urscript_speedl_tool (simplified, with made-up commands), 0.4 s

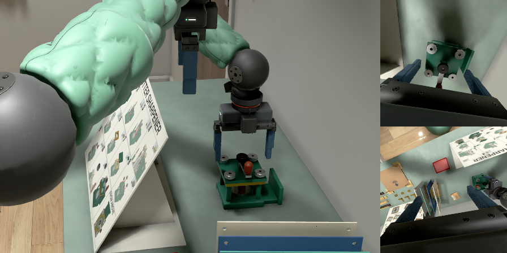R 3 402 959, 0 100 0, -7 0 100, 110. L 137 725 1251, 1 100 1, 99 -1 13, 106. Camera 845, 1 46 89, 100 -2 0

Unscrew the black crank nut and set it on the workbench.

right: speedl(in_tool([-0.001, -0.001, 0.001, 0.00, 0.00, 0.00]), a=5)
right: rq_move(0)
left: speedl(in_tool([0.000, 0.000, -0.057, 0.00, -0.01, 0.97]), a=5)
left: rq_move(58)
